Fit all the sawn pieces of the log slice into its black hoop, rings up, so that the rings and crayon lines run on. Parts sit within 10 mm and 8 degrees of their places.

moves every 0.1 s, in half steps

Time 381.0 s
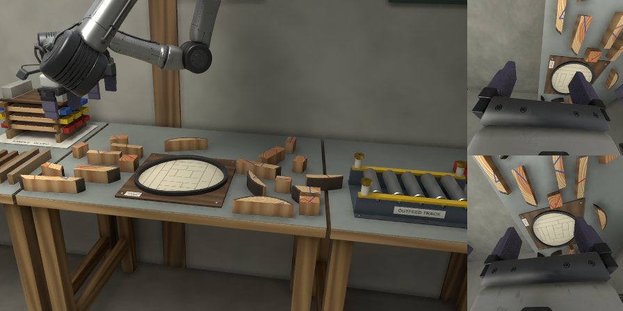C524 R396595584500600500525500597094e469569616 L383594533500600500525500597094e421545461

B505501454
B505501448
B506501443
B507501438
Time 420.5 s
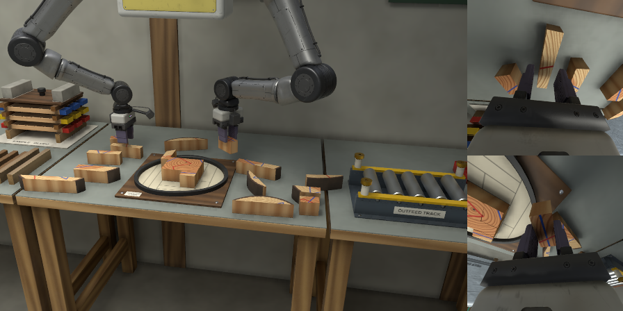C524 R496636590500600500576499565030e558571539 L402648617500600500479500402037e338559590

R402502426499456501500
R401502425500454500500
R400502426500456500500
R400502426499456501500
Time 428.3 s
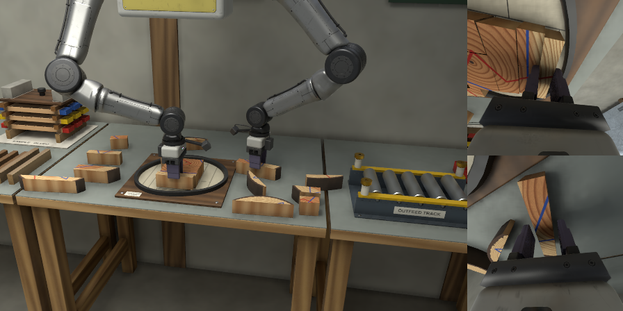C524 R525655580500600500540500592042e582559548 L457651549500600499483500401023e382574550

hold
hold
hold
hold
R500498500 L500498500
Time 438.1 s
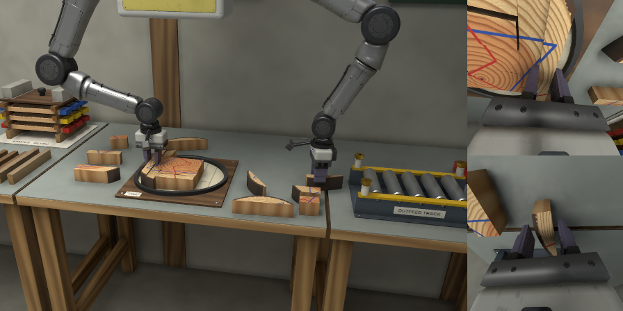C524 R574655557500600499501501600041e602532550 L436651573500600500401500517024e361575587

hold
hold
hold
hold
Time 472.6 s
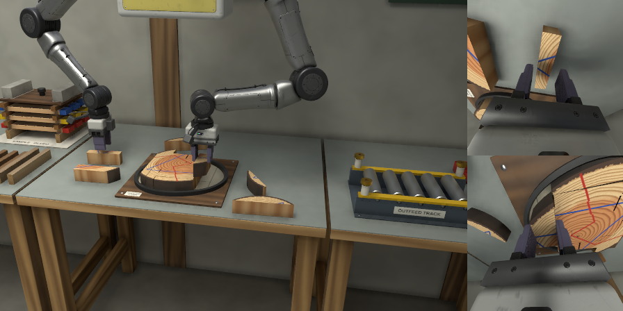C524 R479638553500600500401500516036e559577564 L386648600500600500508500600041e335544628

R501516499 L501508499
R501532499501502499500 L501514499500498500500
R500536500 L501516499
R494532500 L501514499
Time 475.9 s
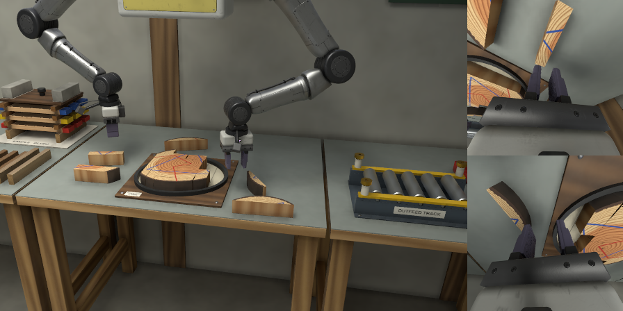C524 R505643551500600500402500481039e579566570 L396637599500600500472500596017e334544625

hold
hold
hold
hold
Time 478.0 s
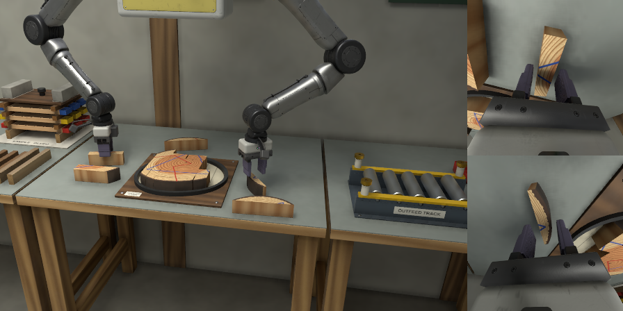C524 R521648551500600500408500461039e587559573 L389654598500600500491500600040e338550625

hold
hold
hold
L500500500500500500477
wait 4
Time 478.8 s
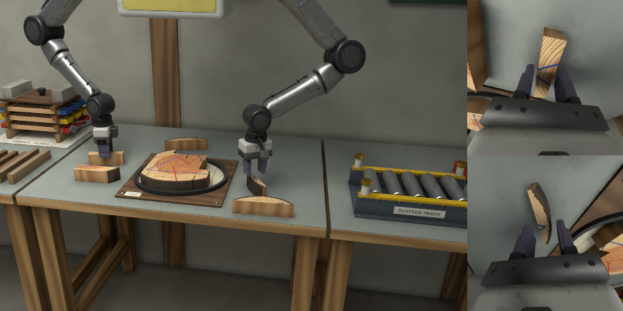C524 R521648551500600500408500461039e587559573 L388655598500600500491500600034e339550625

hold
hold
hold
L500492500
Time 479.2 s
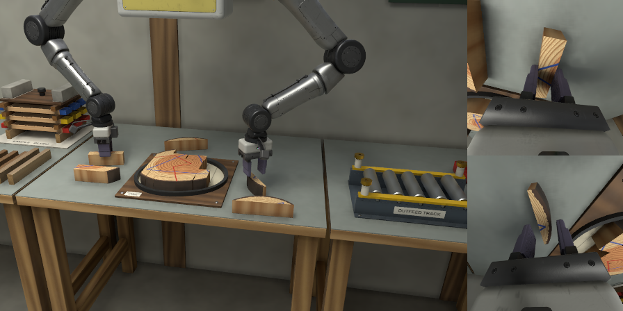C524 R521648551500600500408500461039e587559573 L388655598500600500491500600026e339550625

L500478500
L499458499
L499434499
L506432500500494500500
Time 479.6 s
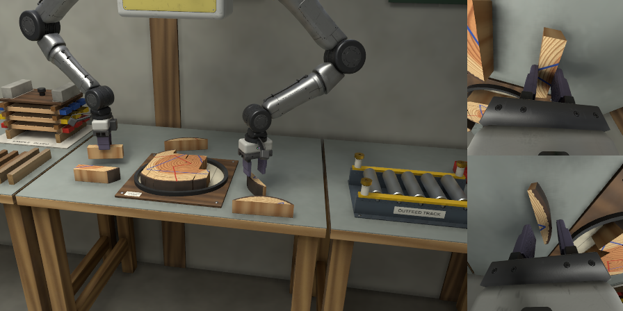C524 R521648551500600500408500461039e587559573 L389646598500600500491500600026e335545625

L516446501500482500500
L537466501500462500500
L556480497500442500500
L572488497500426500500
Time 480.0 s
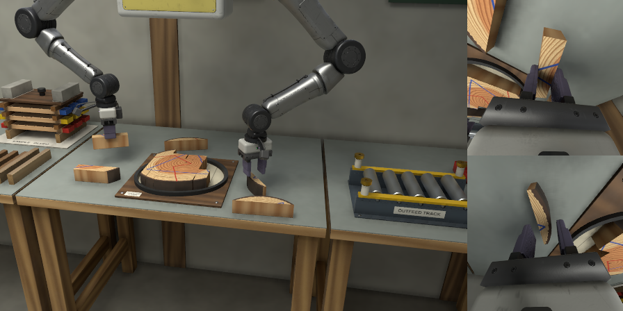C524 R520648551500600500408500461039e587559573 L396637598500600500464500593026e334545624

L583494497500412500500
L588498498500406500500
L589498496500406500500
L591500498501406499500
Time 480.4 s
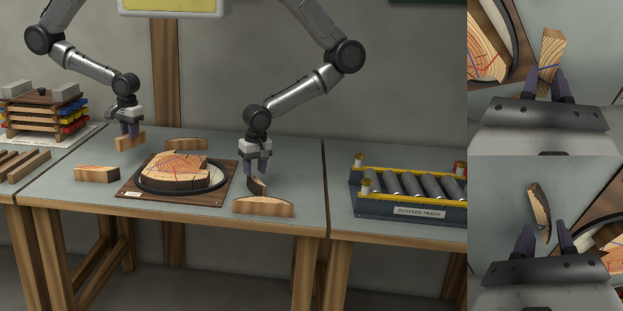C524 R521648551500600500408500461039e587559573 L415636597500600500413500549026e342558618

L588500498501406499500
L588500498500406500500
L588500498500406500500
L589500496500406500500
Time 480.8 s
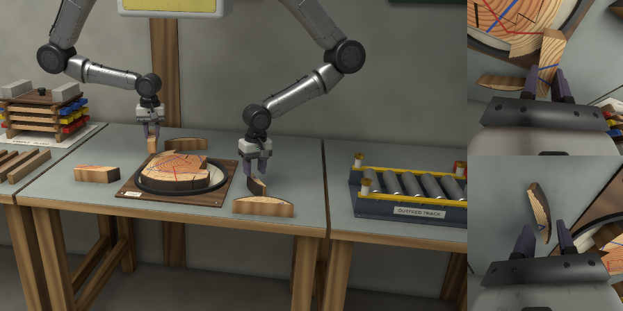C524 R520648551500600500408500461039e587559573 L431636597500600500401500489026e355571607

L589502496500404500500
L588502498500404500500
L588504498501406499500
L582506498501412499500
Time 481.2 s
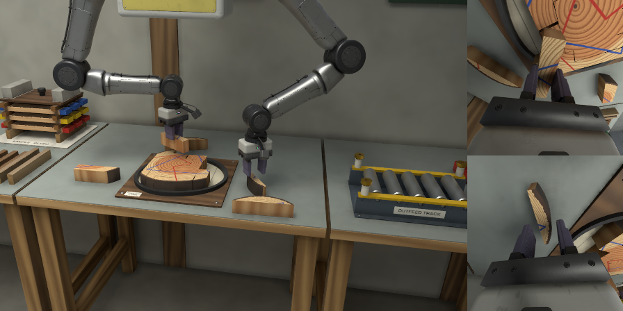C524 R521648551500600500408500461039e587559573 L453637596500600500440500420026e372581591

L572506497500424500500
L554504500500442500500
L533502500500464500500
L517500499500482500500
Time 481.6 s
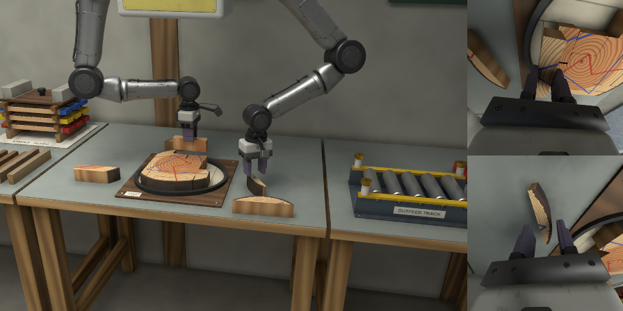C524 R521648551500600500408500461039e587559573 L465638596500600500479500402026e386584581

hold
hold
hold
R500510500 L499518501
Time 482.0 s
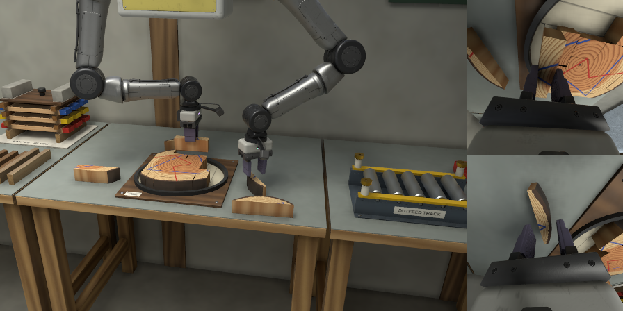C524 R521648551500600500408500461039e587559573 L466638596500600500484500401026e387584580

R501518499 L497534503
R501520499 L496542502
R501518499 L497540497
R500516500500498500500 L496534496
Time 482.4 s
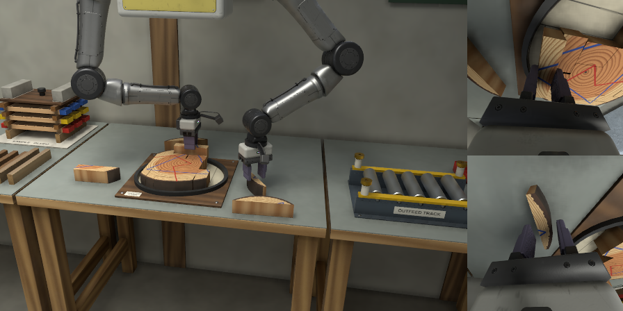C524 R521652551500600500408500461039e585561573 L466647596500600500483500401026e387584581

R500512500 L496526496
R500510500 L494518497
R500506500 L497510497
L499504499
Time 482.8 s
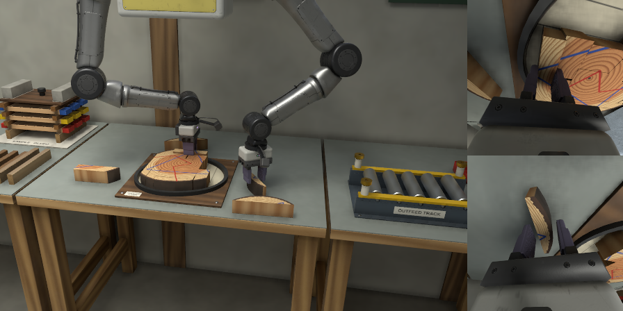C524 R521655551500600500408500460039e584562573 L465651595500600500483500401026e387584581

hold
hold
R500502500500500500477 L500500500500500500510
L500500500500500500507
R500500500
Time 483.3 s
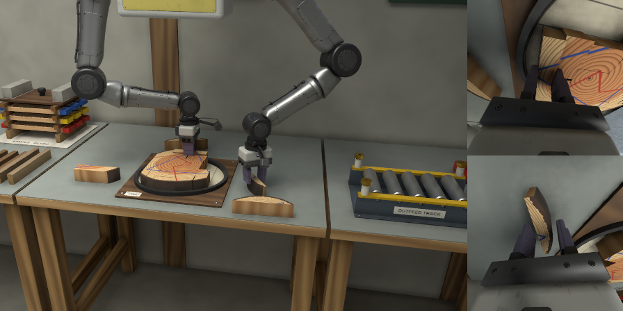C524 R521655551500600500408500460038e584562573 L465651595500600500483500401026e387584581

hold
hold
hold
hold
hold
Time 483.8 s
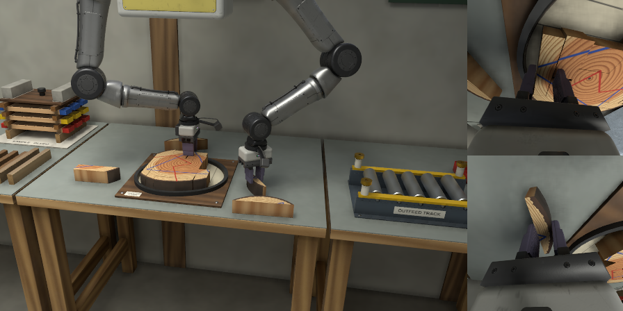C524 R521655551500600500408500460024e584562573 L465651595500600500483500401033e387584581

R500492500 L500492500
R500478500 L500478500
R500458500 L493470496501500499519
R500434500 L478470491
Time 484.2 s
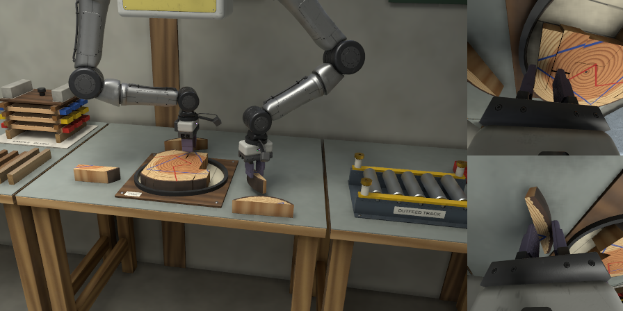C524 R521648551500600500408500460024e586560573 L464646595501600500483500401033e386584580

R495432506500508500500 L454474483
R484448515500518500500 L428482473
R465466530500536500500 L403492464
R447478547500558500500 L387496458499498501500
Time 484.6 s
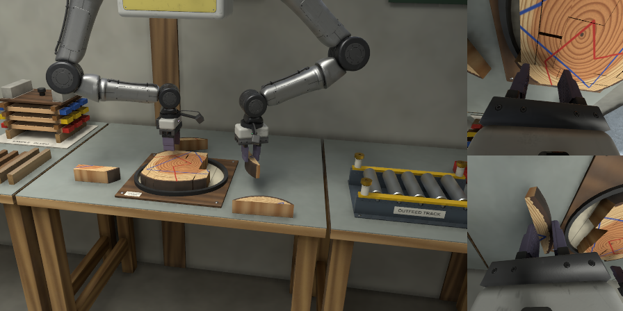C524 R517638554500600500403500474024e589557572 L450643589500600500483500401052e371579576

R433488563500574500500 L383498457
R423494574500586500500e451546501 L383500457500498500500
R419498578500592500500 L383502454
R418500580500592500500 L383502454
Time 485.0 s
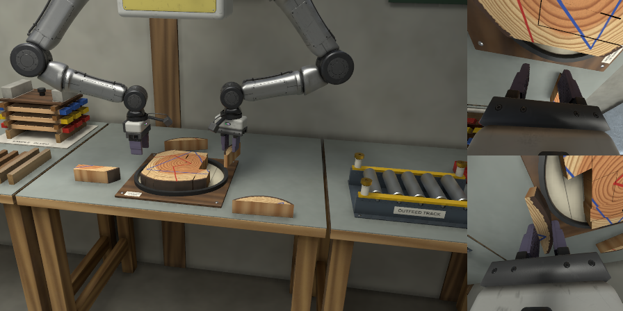C524 R499636572500600500410500544024e579566571 L421643578500600500485500401052e348565573

R419500578500592500500 L384506455500498500500
R418500580500594500500 L383514457
R418502580501594499500 L392518459e444440509
R418504580501594499500 L404520463e459452509
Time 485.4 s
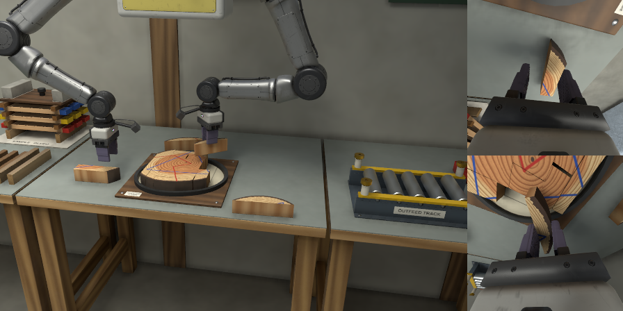C524 R481637589500600500461500592024e562577568 L396646569500600500486500401052e333550573

R425506572500588500500 L428520473500498500500
R436508563500576500500 L457514483
R452506548503556500500 L481508491
R471504530503534500500 L494502497
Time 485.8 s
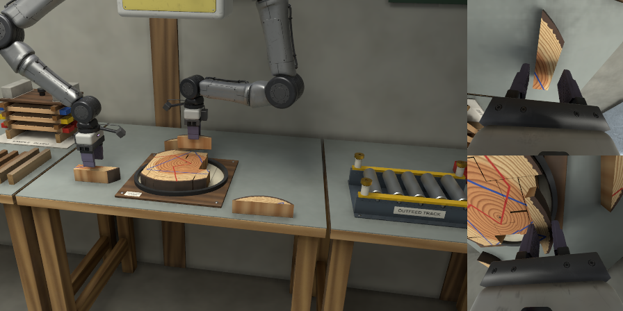C524 R469638601500600500508500600024e542583566 L388648566500600500486500401052e329545574

R487502515500518500500
hold
hold
hold
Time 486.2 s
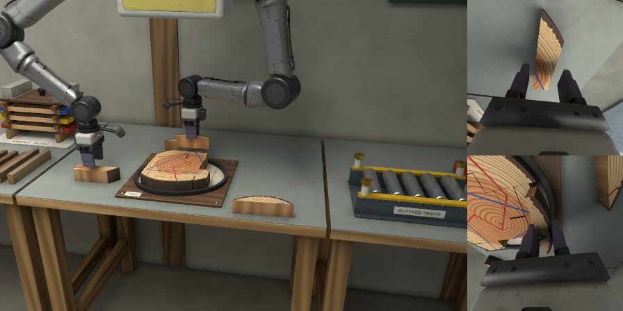C524 R467638603500600500516500599024e540584566 L388648566500600500487500401052e329545574

R501516499 L501508501
R501532499 L501516501
R500536497 L501518501
R496534496 L503514500
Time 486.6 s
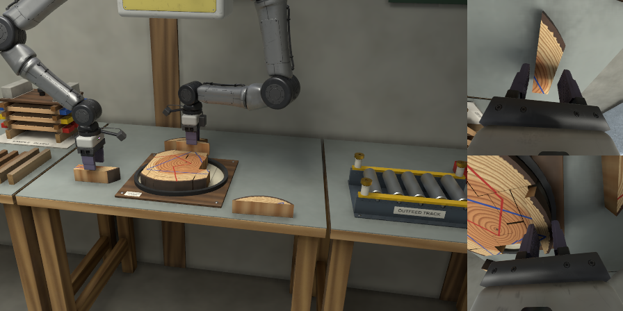C524 R467645602500600500516500599024e539584566 L388651566500600500487500401052e330547573

R494526497 L500514500
R496520496 L500512500
R497518497 L501510501
R499518499 L500510500
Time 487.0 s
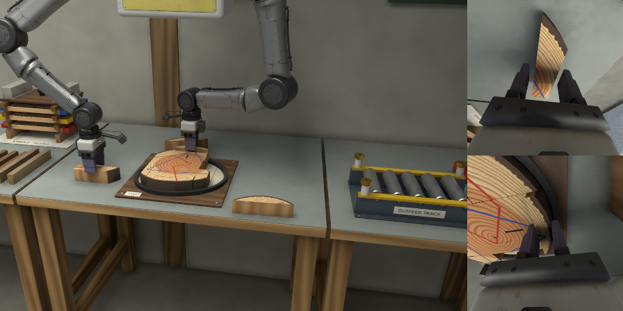C524 R466649602500600500516500599024e537584566 L388654566500600500487500401052e332548573

R500514500 L500508500
R501510501 L500504500
hold
R500500500
hold
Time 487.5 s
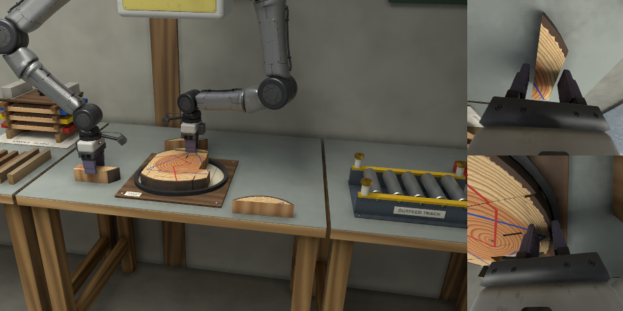C524 R466651602500600500516500599024e537585566 L388655566500600500487500401052e332549573

hold
R500502500500500500510 L500500500500500500477
R500502500500500500507
hold
hold
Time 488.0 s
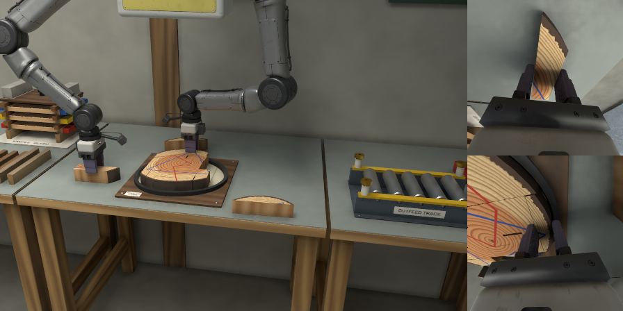C524 R466651602500600500516500599032e537585566 L388655566500600500487500401037e332549573

hold
hold
R500492500 L500492500
R500478500 L500478500
